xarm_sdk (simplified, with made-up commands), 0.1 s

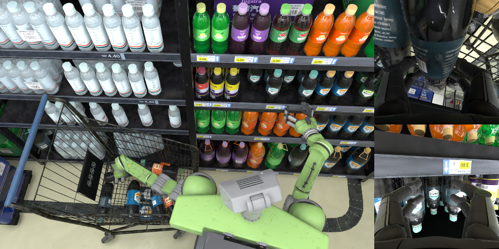R 605 -119 1106, 85 47 -25, -48 87 0, 60, tips 18 -38 146, 18 38 146, -18 37 147, -18 -37 146. L 228 777 555, -8 37 -92, -84 -52 -14, 53, tips 18 34 146, 18 -35 146, -18 -37 146, -18 36 146. Base. Camera -250 86 2432, 43 17 -88, 27 -96 -5
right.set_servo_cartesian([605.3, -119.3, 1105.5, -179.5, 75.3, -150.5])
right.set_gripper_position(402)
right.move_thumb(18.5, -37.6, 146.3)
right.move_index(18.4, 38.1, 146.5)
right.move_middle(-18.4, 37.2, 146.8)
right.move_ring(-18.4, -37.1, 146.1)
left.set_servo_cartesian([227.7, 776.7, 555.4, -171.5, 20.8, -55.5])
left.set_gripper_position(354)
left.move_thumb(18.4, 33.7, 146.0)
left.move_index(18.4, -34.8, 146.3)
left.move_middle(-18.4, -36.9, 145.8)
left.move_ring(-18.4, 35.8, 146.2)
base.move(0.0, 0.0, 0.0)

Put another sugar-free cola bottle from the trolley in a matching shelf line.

right.set_servo_cartesian([605.0, -120.2, 1105.4, -179.7, 75.3, -150.7])
right.set_gripper_position(401)
right.move_thumb(18.5, -38.0, 146.3)
right.move_index(18.4, 37.7, 146.4)
right.move_middle(-18.4, 37.8, 146.8)
right.move_ring(-18.4, -36.8, 146.0)
left.set_servo_cartesian([224.8, 777.6, 580.2, -171.5, 20.6, -55.4])
left.set_gripper_position(256)
left.move_thumb(18.3, -1.6, 132.5)
left.move_index(18.4, 14.9, 123.0)
left.move_middle(-18.4, 14.3, 123.4)
left.move_ring(-18.4, -14.9, 123.0)
base.move(-0.1, -0.1, 0.0)
